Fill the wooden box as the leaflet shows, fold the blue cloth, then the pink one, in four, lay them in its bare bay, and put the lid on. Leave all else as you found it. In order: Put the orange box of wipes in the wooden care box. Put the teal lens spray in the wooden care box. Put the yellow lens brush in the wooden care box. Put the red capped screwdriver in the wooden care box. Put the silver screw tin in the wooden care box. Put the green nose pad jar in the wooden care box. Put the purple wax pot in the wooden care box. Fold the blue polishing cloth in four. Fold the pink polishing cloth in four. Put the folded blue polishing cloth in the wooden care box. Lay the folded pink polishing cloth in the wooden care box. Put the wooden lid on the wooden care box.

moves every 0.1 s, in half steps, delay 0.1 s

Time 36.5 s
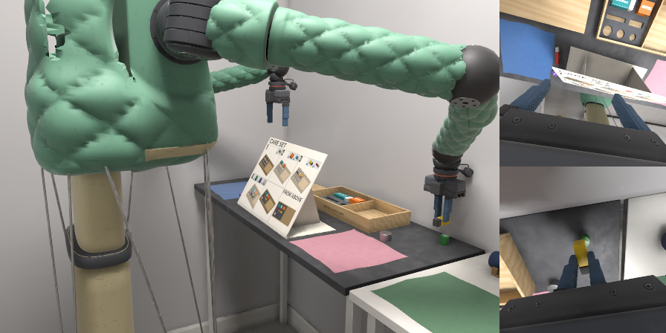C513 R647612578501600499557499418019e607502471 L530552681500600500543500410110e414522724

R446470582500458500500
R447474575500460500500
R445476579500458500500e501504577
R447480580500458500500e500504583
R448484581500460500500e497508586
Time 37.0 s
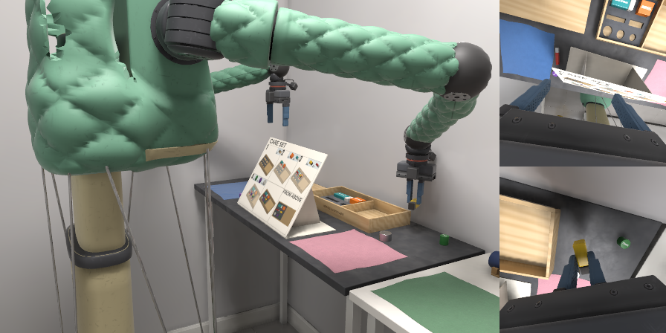C513 R633606600501600499584499446019e608500487 L530552681500600500543500410110e414521724

R447490580500460500500e496508585
R447494580500460500500e492510587
R450496579500458500500e488514590
R447500580502458501500e485518595
R448506578503460499500
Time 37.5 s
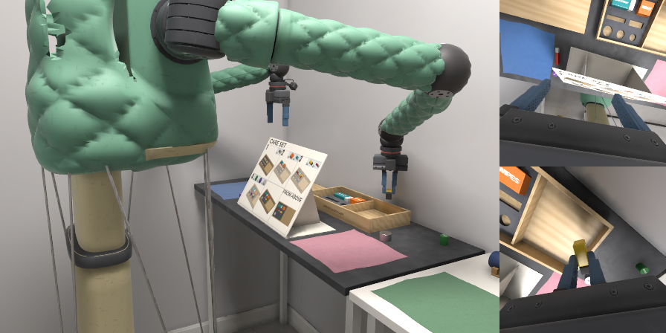C513 R619605622501600499598499481019e607501507 L530552681500600500543500410110e414522724

R446508582501458498500
R446512582500458500500
R446514582500460500500e468524598
R446518582500460500500e463524602
R447516580501460498500e460526596
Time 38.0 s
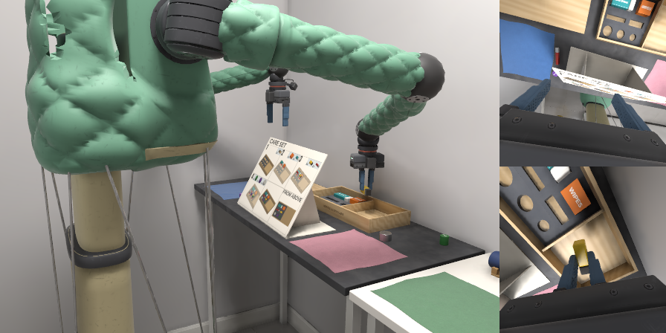C513 R605609645500600499598500519019e600505529 L530552681500600500543500410110e414522724

R453520570501464498500e459532587
R462520556501470498500e460534574
R476522534500480500500e466530557
R487522513
R497512501502498501500
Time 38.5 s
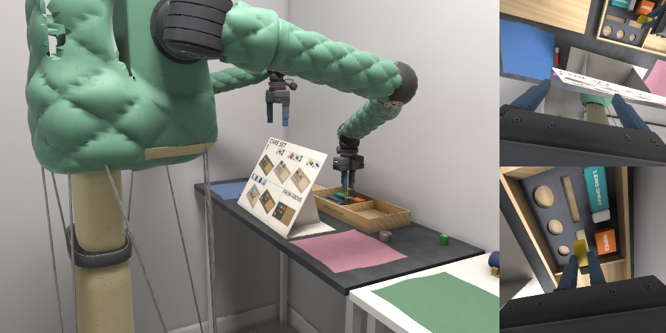C513 R596615660501600499590500544019e594510543 L530552681500600500543500410110e415522724

hold
R499496497
hold
R498498499
R499502497
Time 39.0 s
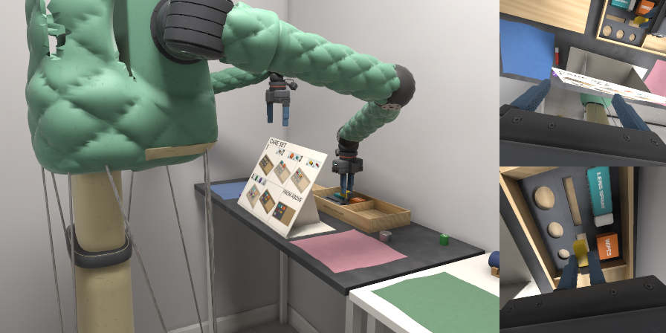C513 R595616660500600500590500544019e594511543 L530552681500600500543500410110e415522724

R499506497
R501508498
R501508498
R499508497
R498508496
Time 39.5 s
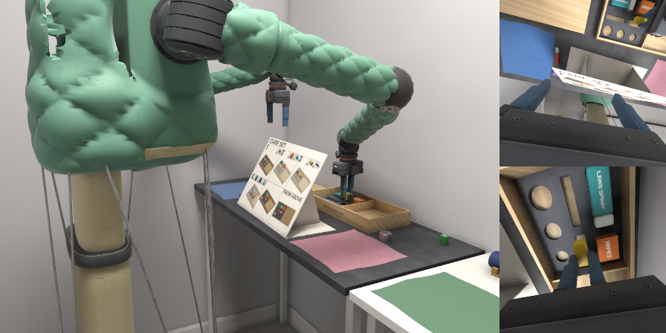C513 R596619661500600500590500544019e593513543 L530552681500600500543500410110e415522724

R497508498
R497508498
R499508497
R500508496
R499508497
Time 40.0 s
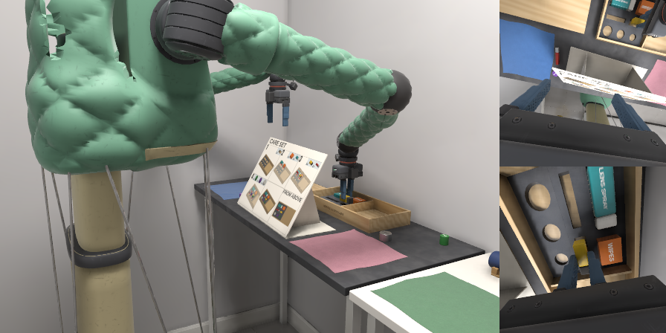C513 R596622661500600500590500544019e592515544 L530552681500600500543500410110e415522724

R499506497
R499506497
R499508497
R498508496
R498508496
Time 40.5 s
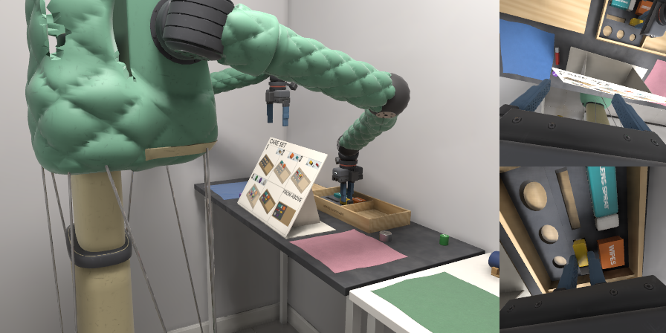C513 R596625661500600500590500544019e591517544 L530552681500600500543500410110e415522724

R499508497
R499508497
R499504497
hold
hold
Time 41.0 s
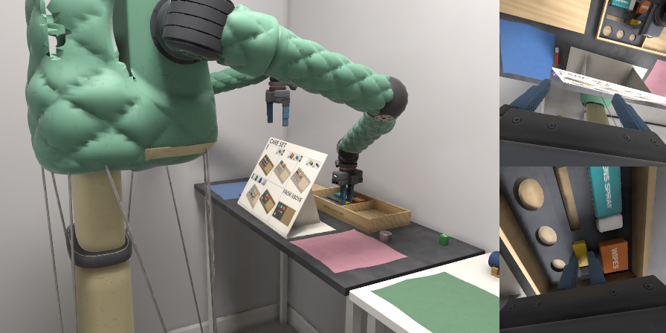C513 R596628661500600500590500544019e590518545 L530552681500600500543500410110e415522724

hold
hold
hold
R500494496
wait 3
R498496499500500500510
R498496499500500500507
hold
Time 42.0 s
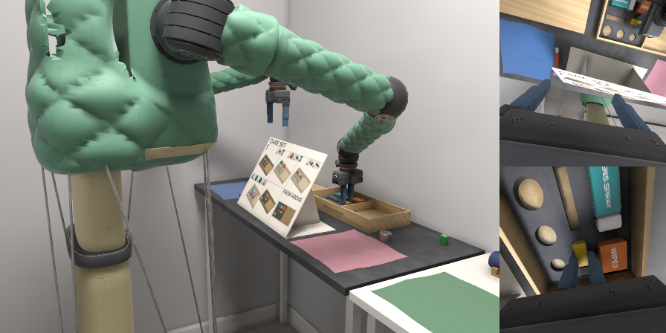C513 R596627661500600500590500544020e590518545 L530552681500600500543500410110e415522724

hold
hold
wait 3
R498488496 L500496493
R498476496e496492514 L502496489
R499458497 L502496489
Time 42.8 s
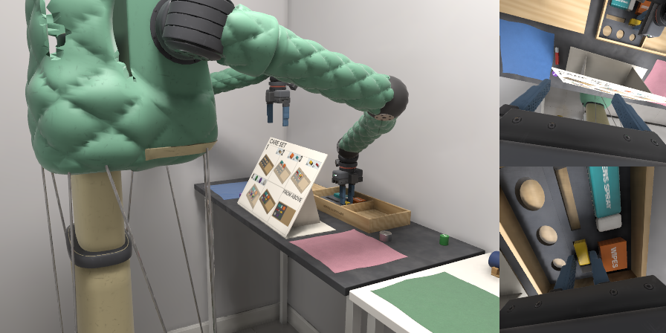C513 R596625660500600500590500544026e591516545 L531552680500600500543500410110e415523724

R499446497
R498452496
R498468496
R497484498
hold
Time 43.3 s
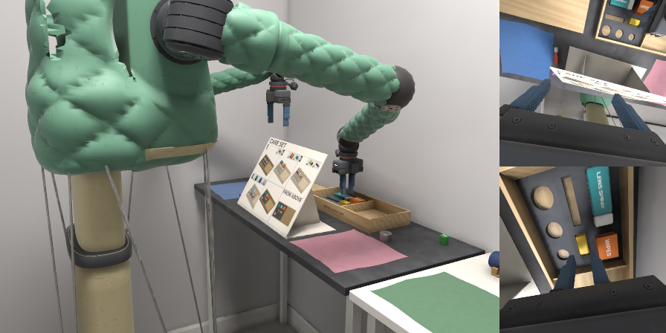C513 R596616660500600500590500544026e594511543 L531552680500600500543500410110e416523724

hold
hold
B500495500
B501483500
B501471501
B501464502
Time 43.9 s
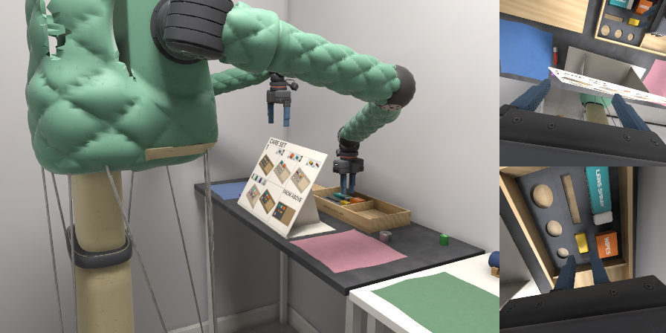C513 R597617657501600499590500544026e597511536 L532553677500600499543499410110e420523718

B501468502
B501482501
hold
hold
hold
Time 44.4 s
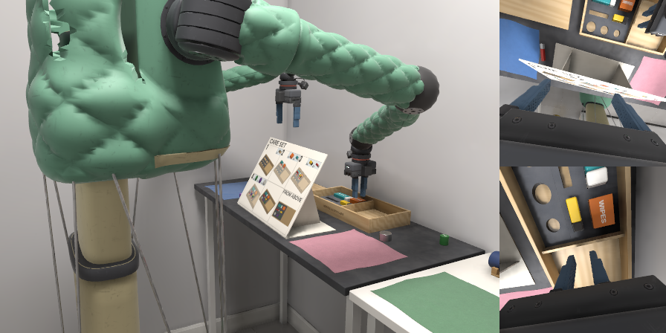C513 R603616646500600500590500544026e600511531 L538552665500600501543501410110e421522711

hold
hold
hold
hold
hold
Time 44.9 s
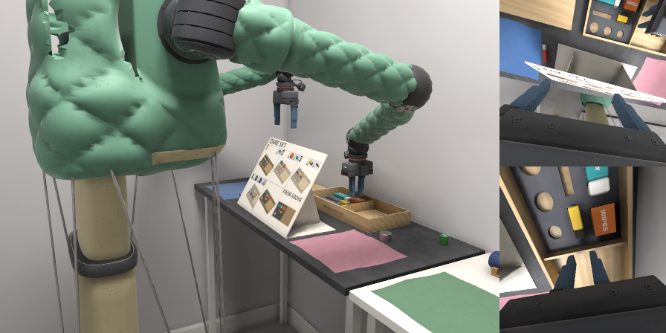C513 R602616647500600500590500544026e601511529 L537552666500600500543500410110e423523710

hold
hold
R498496499 L497496512500500500460
L500494522500500500460
L502490542499498502460
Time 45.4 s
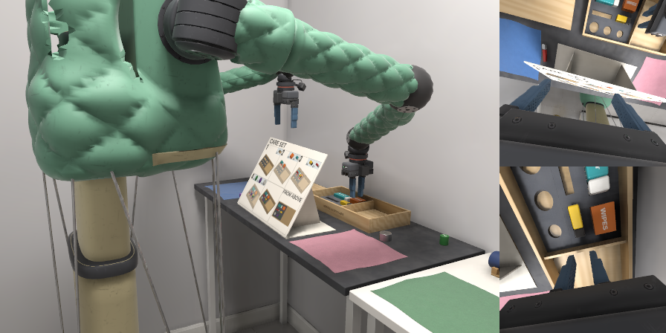C513 R602616648500600499590500544026e600511530 L537552669500600500543500410110e421522711

L502488563498498503460
L502484587498498503460
L500486600498498503470
L500486607500498504500
R497498498 L500486607500498504500
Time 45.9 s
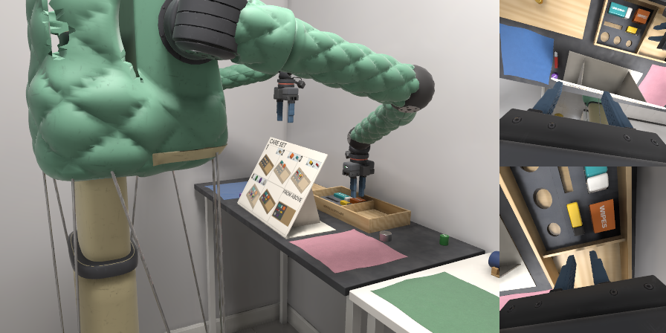C513 R602616647500600500590500544026e600511530 L538550690497600497545499410070e416516712

L501490603498496503500
L496500602497496505500
L491518599498496506500
L485536590498496506500
L479562567498496506500
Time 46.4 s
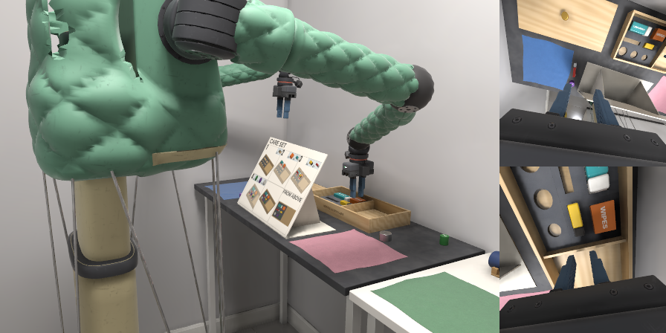C513 R602616647500600500590500544026e600511529 L537552718492599494548499412040e415514713

L472582544497496508500
L469596516497496508500
L469598492498496506500
R499496497 L468600475
L470596469498498503500e496528491
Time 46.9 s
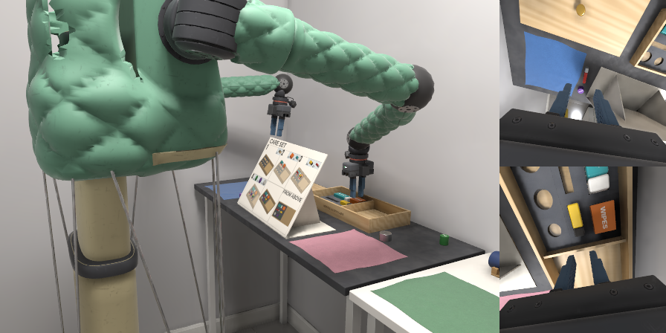C513 R602616647500600500590500544026e601511529 L530576725486599491551499414040e411518711

L468598465498498503500
L469596466500498504500
L470598464500498504500
L470596464498496503500
L473586468498496503500
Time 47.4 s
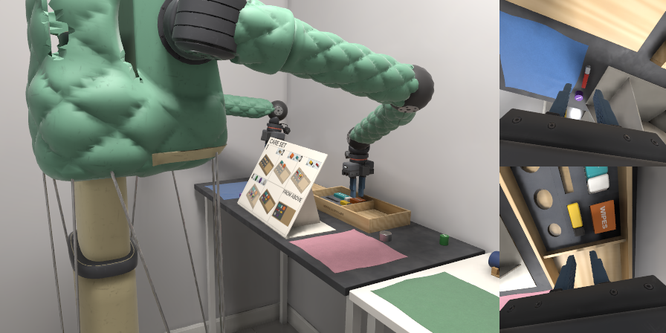C513 R602616647500600500590500544026e600511529 L522603717482598489552500415040e407525708

L475574472498498503500
L482552479
L490530486499500502500
L495510492
hold
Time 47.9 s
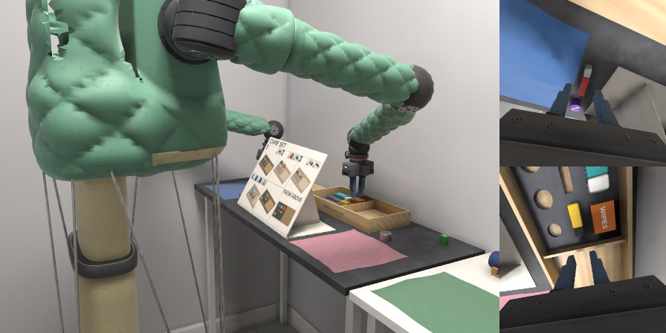C513 R602616647500600500590500544026e600511529 L518618712480597487553499415040e407529706

hold
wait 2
L496506495
L493518488503498499500
L491534485
L488544485
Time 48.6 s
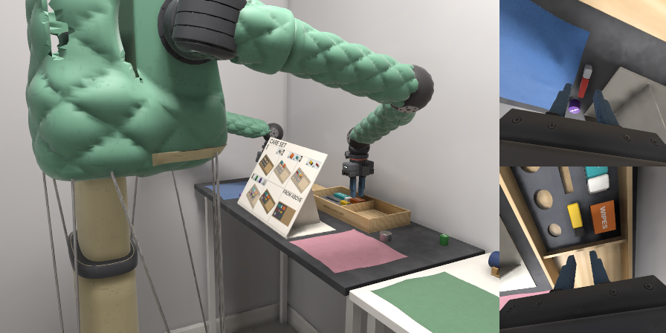C513 R602616647500600500590500544026e600511529 L517621711480597487554500416040e406531706

L490540489
L493526493
L496514495
L498502496
hold
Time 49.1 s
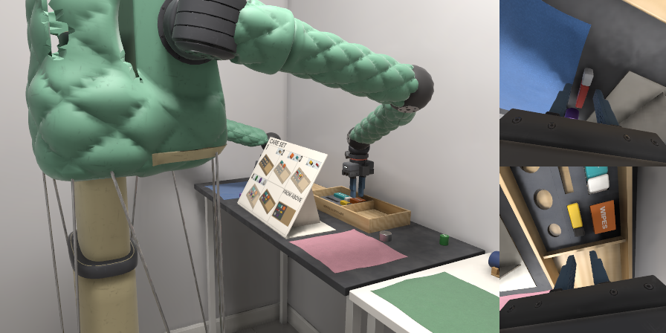C513 R602616647500600500590500544026e600511529 L515630709480597487554500416040e406534704

L499494497500500500460
L499496497
hold
hold
hold
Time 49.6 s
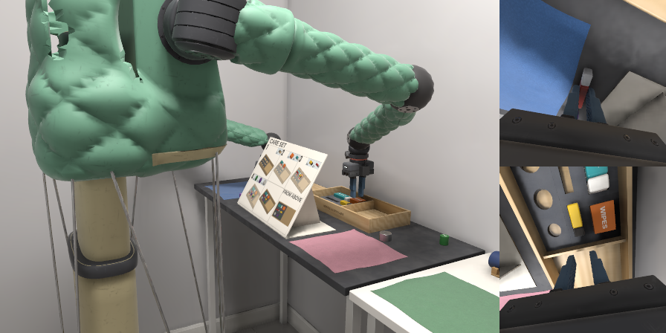C513 R602616647500600500590500544026e600511529 L515630709480597487554500416013e406534704

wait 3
R504490486 L501486498
R511484471 L503474499
R523474449 L508454503
R531470430e524484451 L510444504
R542472408e529482433 L508448503
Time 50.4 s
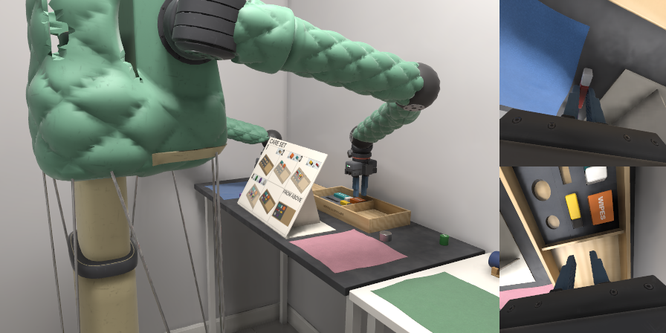C513 R606613640500600500590500544026e606507519 L517624710480597487554500416013e406531706

R545482400e526490426 L504466500
R546496401e521498430 L502480501
R539506416e513504442
R527510439e505510466
R517506463
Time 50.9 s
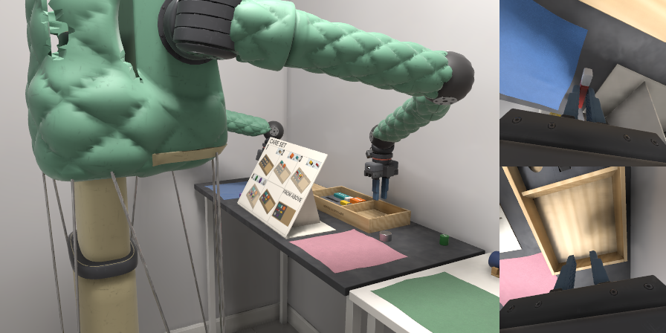C513 R617611617500600500590500544026e612504499 L518617710480597487554500416013e406529706

R506502483
hold
hold
hold
R499498494
